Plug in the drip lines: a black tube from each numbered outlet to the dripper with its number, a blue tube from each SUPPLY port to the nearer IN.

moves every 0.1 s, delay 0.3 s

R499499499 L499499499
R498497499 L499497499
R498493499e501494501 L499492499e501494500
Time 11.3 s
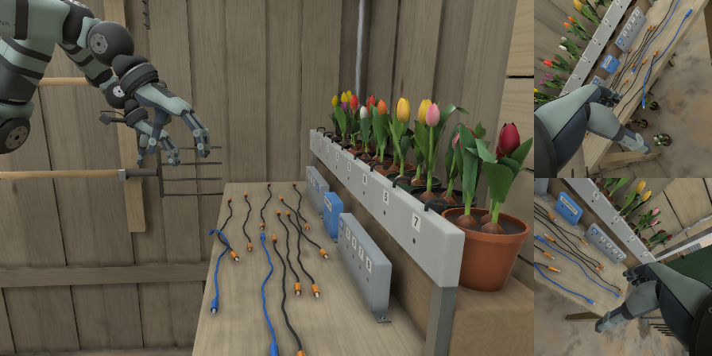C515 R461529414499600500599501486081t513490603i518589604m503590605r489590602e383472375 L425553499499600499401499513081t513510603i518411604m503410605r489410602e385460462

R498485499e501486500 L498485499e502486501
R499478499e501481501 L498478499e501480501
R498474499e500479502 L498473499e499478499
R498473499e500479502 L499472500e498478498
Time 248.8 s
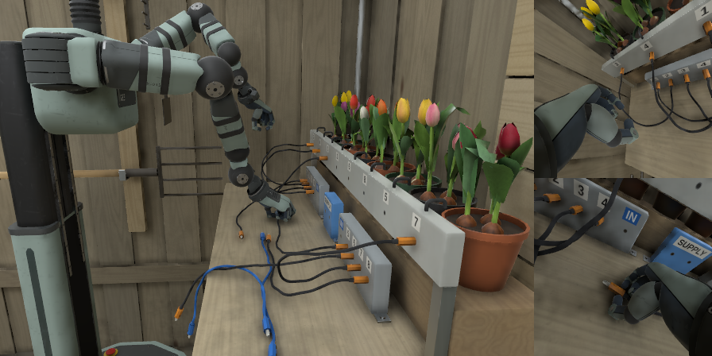C515 R509600511506591540599500484007t515525590i515554591m505536563r492534555e470497460 L496541561500600500427500432012t514478590i514443591m506463563r492466555e445449578

Rt499500500i500499499
Rt500504498i500495497m500500498r500500498
Rt500509496i501492495m500500497
Rt501510496i502491495r500500497
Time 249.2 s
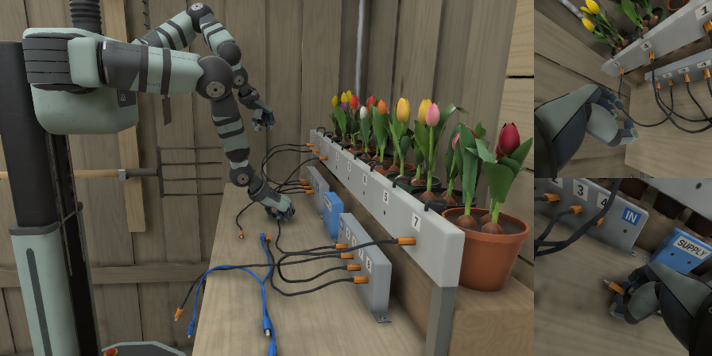C515 R510600511507591540599500484003t515526590i516549592m505536563r492534555e470497460 L496541561500600500427499432012t514478590i514443591m506463563r492466555e445449578

Rt501511496i502491495m500500497
Rr500500498
Ri501490495m500500497r500500498
Rr500500498
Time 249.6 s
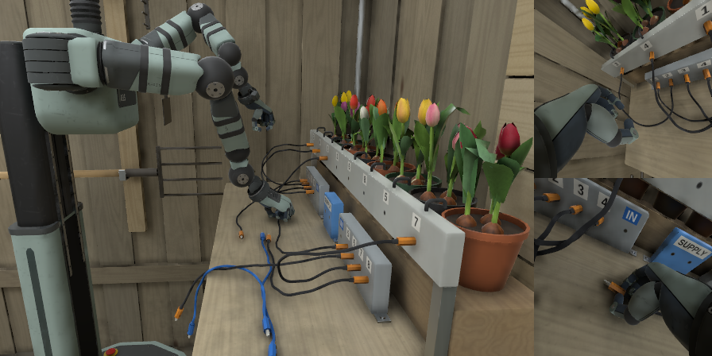C515 R510600511506591540599500484002t515528589i516548590m505536560r492534553e470498460 L496541561500600500427499432012t514478590i514443591m506463563r492466555e445449578

R499497498t502516492i503484491m500500497r500500498
R499492498500501500500t503524484i505478483r500501498
R499483499500503501500t503523486i505479484m500500498
R499474498500507503500t503520488i504482487m500500498r500501498
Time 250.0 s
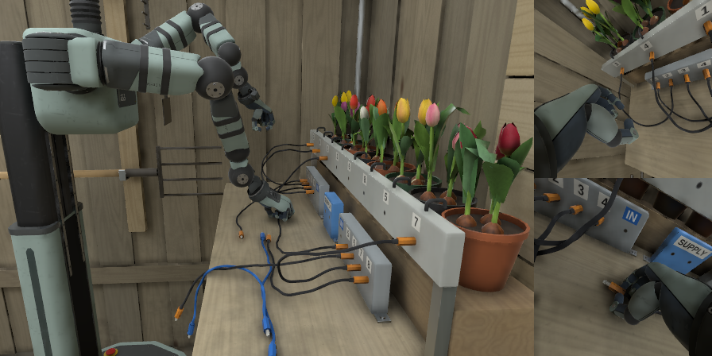C515 R510600511506591540599500484001t515528589i515548591m505536557r492534550e470498460 L496541561500600500427499432012t514478590i514443591m506463563r492466555e445449578

R498468490501510505500t503516492i503485491m500500498r500501498
R496465477502513507500t502512494i502488493m500501498
R496466465502514508500
R496469457502514508500t502514493i502486492r499501500
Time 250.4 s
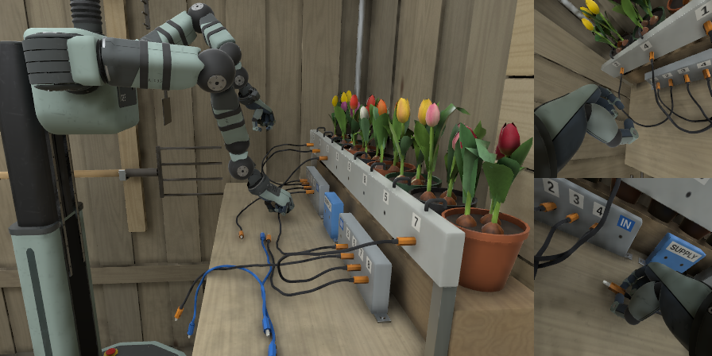C515 R510594511506592540598502478000t514529590i516547591m505536554r492535548e471492459 L497541561499600500427499432012t514478590i514443591m506463563r492466555e445449578

R495471454503514507500t503516491i502484489m500501500
R495472454503515507500t504519489i503482487
R495472455503515507500t504521486i504480484
R495472455504514507500t505523484i505478482
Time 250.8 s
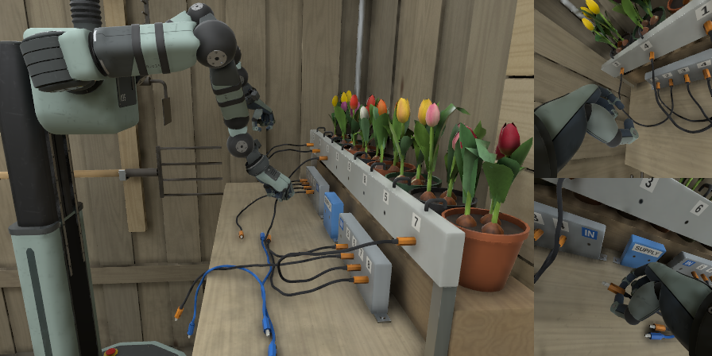C515 R508580498505591541591513460001t514529590i517547592m505537552r492536547e473479447 L497541561500600500427499432012t514478590i514443591m506463563r492466555e445449578

R495472454505514506500t504520488i504482486
R495472453505515506500t503516491i503485490m500500499r500500499
R496474453505515506500t502512494i502488493
R498476453506515506500e479490454
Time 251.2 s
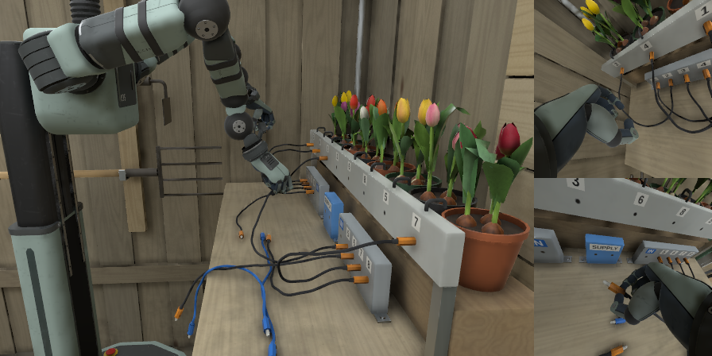C515 R507568479505589545578525442001t514529590i516547591m505538552r491537547e471468430 L497541561500600500427499432012t514478590i514443591m506463563r492466555e445449578

R501480451506515505500m500500501e477496454
R506485450506516505500e478500459
R510491449507516505500
R515497450507516504500
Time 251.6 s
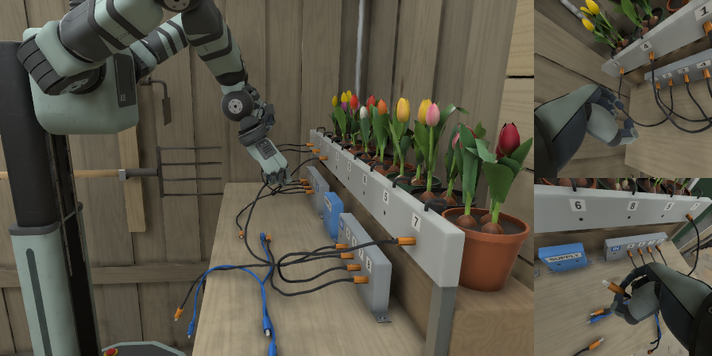C515 R506557459508586551560536429002t515529590i517548592m505538551r491537546e463460410 L496541560499600500427499432012t514478590i514443591m506463563r492466555e445449578

R518502451507515503500
R520505452507515503500
R522507453507515502500
R523509455507514501500t502514493i501486491r500500501
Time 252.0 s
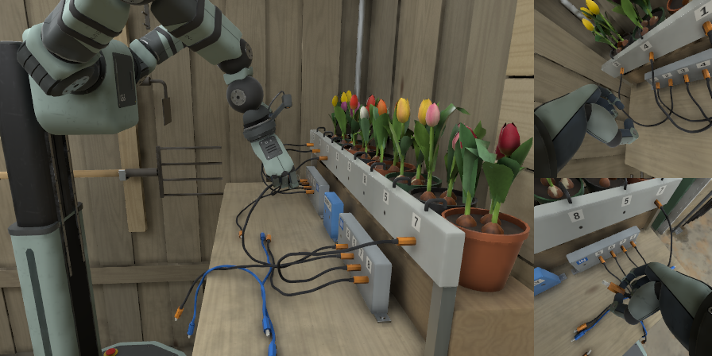C515 R510552437515581556539547421002t515528590i517547592m505538552r491537546e453462393 L496541560500600500427499432012t514478590i514443591m506463563r492466555e445449578

R526509462507514501500t503517491i502484488
R529510473507514501500t504519489i503482486
R528509487506513500500t504521487i504480484
R524507497505510500500t504523485i506479482
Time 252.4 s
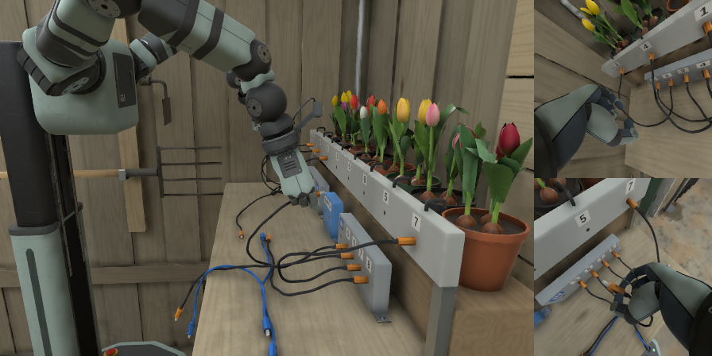C515 R520555417525576560520557420002t515528590i517547592m505538552r491537546e449468386 L497541560500600500427499432012t514478590i514443591m506463563r492466555e445449578

R516504502503506499500t503525483i506477480
R507501502
Rt503521487i505479484
Rt502517490i504483487m500500499r500501499
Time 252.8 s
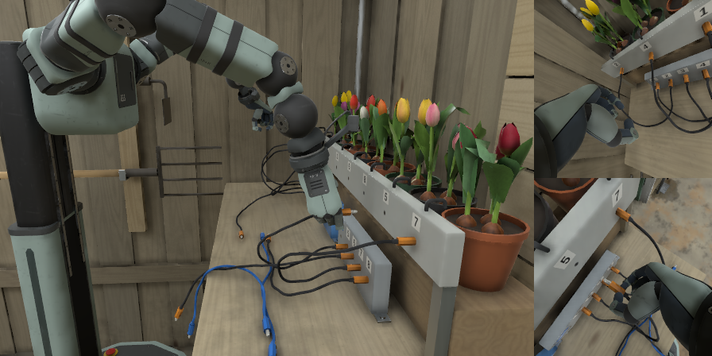C515 R532560409536570562505565424001t516529589i515547592m505538552r491537547e455473389 L497541560499600500427499432012t514478590i514443591m506463563r492466555e445449578

Rt502513493i503486491
R499499500500500500500t501512494i502488492r500500499
Ri503488492
hold
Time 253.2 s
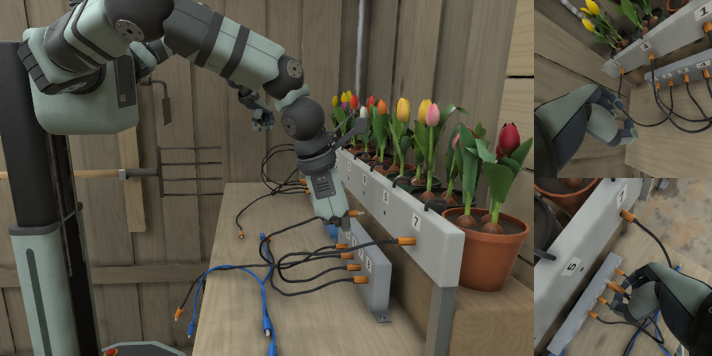C515 R535560409538569561504565424001t516529590i515547592m505538552r491537547e456474391 L496541560500600500427500432012t514478590i514443591m506463563r492466555e445449578

hold
R498499501
R498499502
R498499502
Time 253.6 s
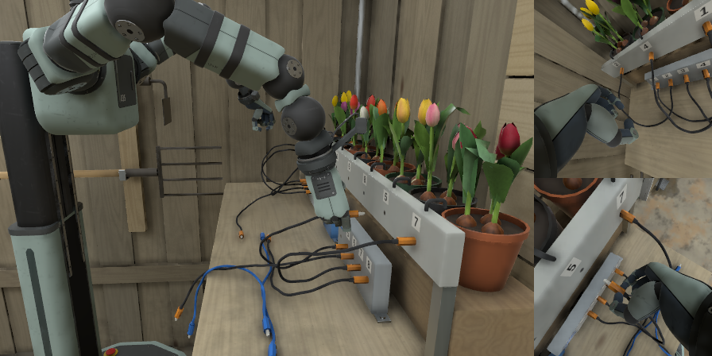C515 R535560409538569562504565424002t516529590i515548592m505538552r491537546e456474391 L497541560499600500427499432012t514478590i514443591m506463563r492466555e445449578

hold
hold
hold
R509499501500498501500
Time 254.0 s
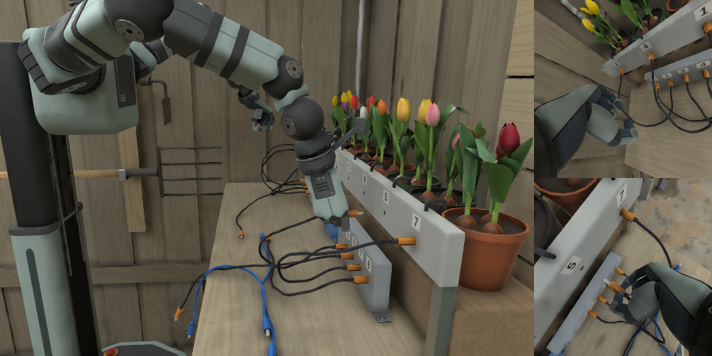C515 R534560410537569562504565424002t516529590i515548592m505538552r491537546e456474391 L497541560499600500427499432012t514478590i514443591m506463563r492466555e445449578

R518500503500496502500
R519500504500496503500
R515500503499497502500
R510499502
R507499501500499500500
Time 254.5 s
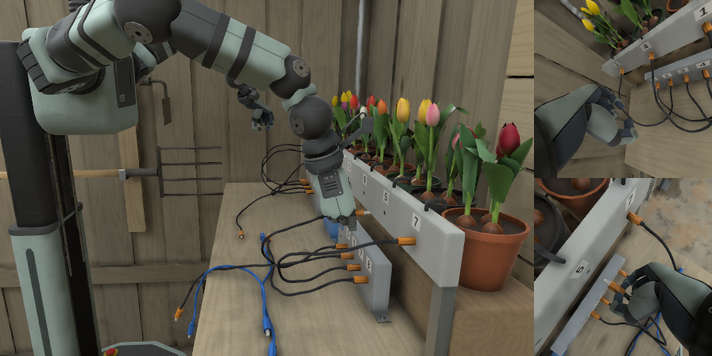C515 R538560410535570563505565425002t516529590i515548592m505538552r491537546e460475395 L496541560500600500427500432012t514478590i514443591m506463563r492466555e445449578

R505498500
R506498501
R506498502t501512495i503487491m500500501r500500501
R507498503t501513494i503486490
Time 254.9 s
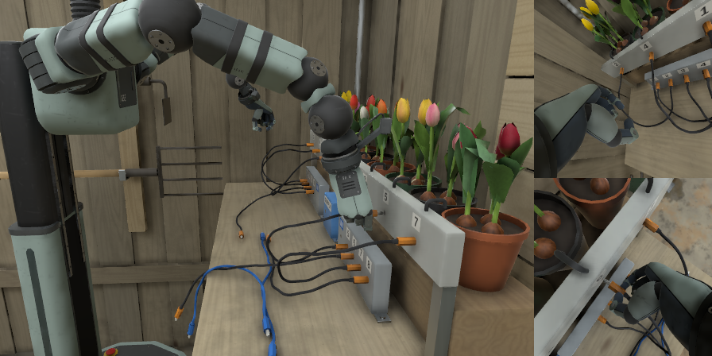C515 R544560411531571563506565424002t516529590i515548592m505538552r491537546e464477401 L497541560499600500427499432012t514478590i514443591m506463563r492466555e445449578

R505498502t502516492i504484488
Rt502519490i504482487
Rt503521488i505480485
Rt503523486i505478483
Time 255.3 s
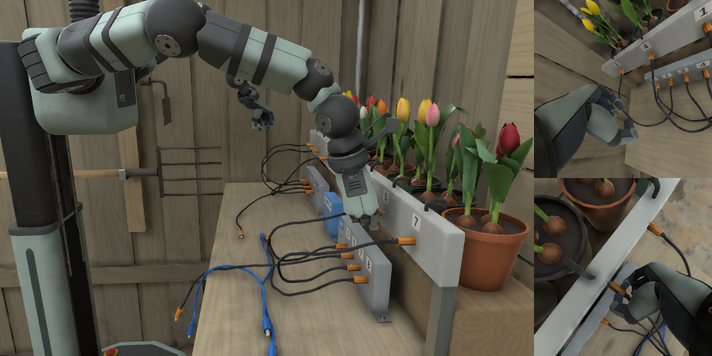C515 R546560411531571564506565424002t515528590i515548591m505538552r491537546e466479404 L496541560500600500427500432012t514478590i514443591m506463563r492466555e445449578

Rt504524484i506477480
hold
R502497503
R503497503
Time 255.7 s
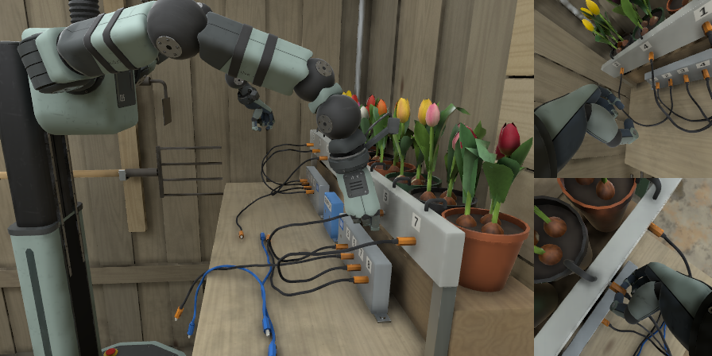C515 R547560411531571563505565424001t515529589i515548591m505538552r491537547e466479404 L496541560500600500427500432012t514478590i514443591m506463563r492466555e445449578

R503497502
R500498501
R499499501t502515491i504484489
R499499501t500503499i501496499
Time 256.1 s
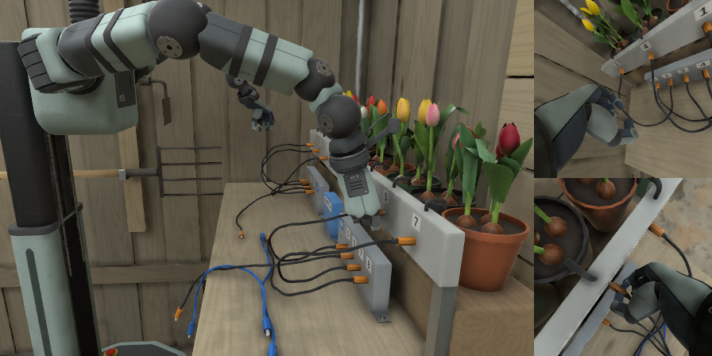C515 R547560411531571563505565424001t515530589i515548591m505538552r491537547e466479404 L496541560500600500427500432012t514478590i514443591m506463563r492466555e445449578

R499499501t500499500i500499500
Ri500501500
R497498501t500500499
R493498501t500500499i500500499
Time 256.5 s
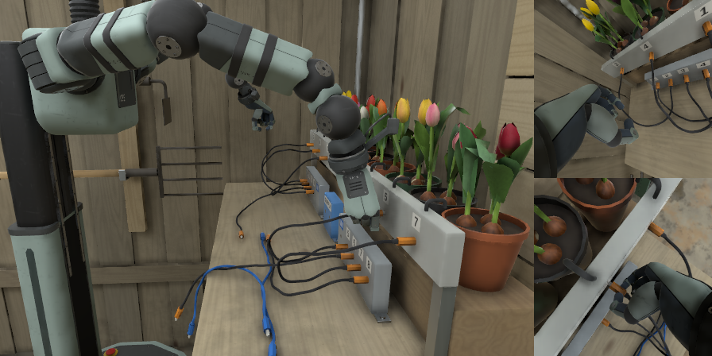C515 R546560411531571563506565424002t515529590i515548592m505538552r491537547e466479404 L497541560500600500427499432012t514478590i514443591m506463563r492466555e445449578

R489498500t500496500i500503499
R487498499t499494501i499506499m500499504r500498503
R489498499i499506500m500498506r501497505
R494498500t499499500i499503500m500498506r501498505
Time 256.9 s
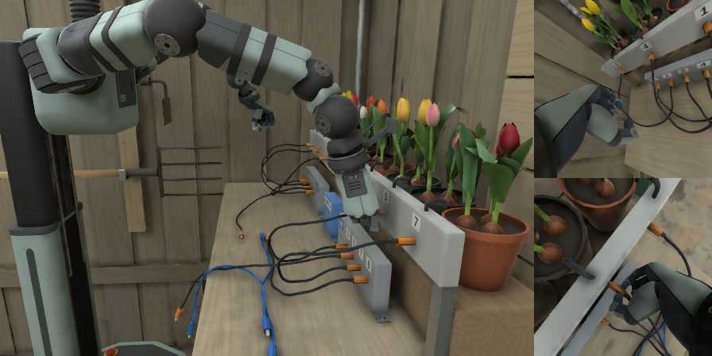C515 R546560411531571564506565425004t515527590i515550592m505538552r491537547e465478402 L497541560499600500427499432012t514478590i514443591m506463563r492466555e445449578

Rt500501500m500500505r500499505
Ri500499500m500500504r500500504
Rt500501500
Rt500502500i500498500m500500502
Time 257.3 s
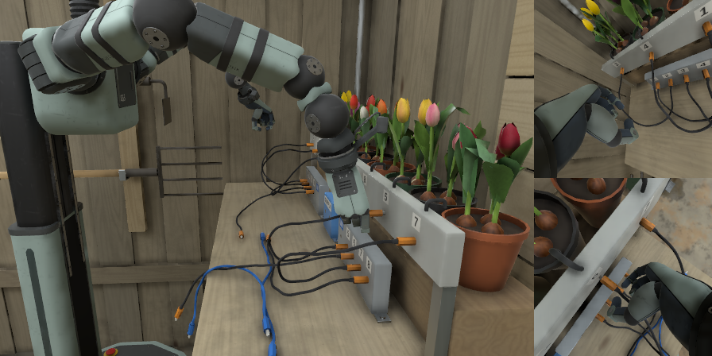C515 R542560411531570564506565425012t514522590i514556591m505536558r492534551e463476399 L496541560500600500427500432012t514478590i514443591m506463563r492466555e445449578

R498500501t500504500i501495500
Rt500504500
Ri500495500
Rt500502500i500495500
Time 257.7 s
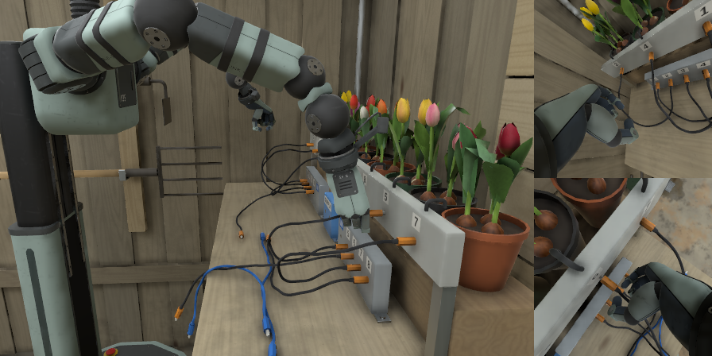C515 R542560411531571564506565425009t514523590i514555591m505536562r492534555e463476399 L497541560499600500427499432012t514478590i514443591m506463563r492466555e445449578

Rt500502500i500495500
R499499500t500502500i501495500
R500499500t500503500i501495500
R501499501t500504500i500500499
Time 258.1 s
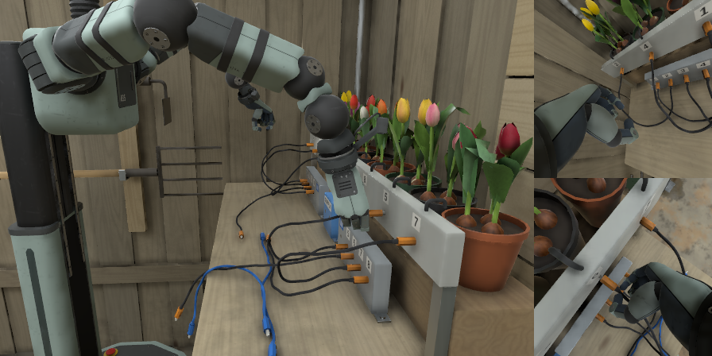C515 R542560411531571564506565425003t515527590i515549592m505536562r492534555e463476399 L497541560500600500427499432012t514478590i514443591m506463563r492466555e445449578

R503498502t500505500
R504498503t501505499i500501499
R506498503t501503499
R507498503t502506496i501493497m500500499
